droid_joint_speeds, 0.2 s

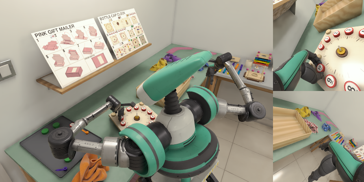R joints 125 138 -67 126 -101 95 -151, 223 -587 207, 1 2 -100, 65 -76 -1, 96, tips 15 -12 123, 21 106 124, 4 106 125, -13 107 122, -28 104 102. L joints 106 44 -92 123 66 -58 40, 471 -2 48, -1 -1 -100, -70 72 0, 22, tips 14 -26 124, 24 -64 125, 6 -62 124, -10 -43 56, -22 -42 51. Torso joints 133. Base. Camera -239 528 824, 61 -57 -55, -68 -73 1

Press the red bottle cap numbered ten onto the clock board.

[0.00, 0.00, 0.00, 0.00, 0.00, 0.00, 0.00, 0.00, 0.000, 0.000, 0.000, 0.000, 0.000, 0.000, 0.000, 0.000, 0.000, 0.000, 0.000, 0.000, 0.000, 0.000, 0.000, 0.01, -0.02, 0.00, 0.00, 0.01, -0.04, 0.01, 0.91, -0.011, 0.094, 0.035, 0.004, -0.049, 0.016, -0.002, -0.033, 0.016, 0.000, 0.000, 0.000, 0.000, 0.000, 0.000, 0.001, 0.000, 0.000, 0.00]
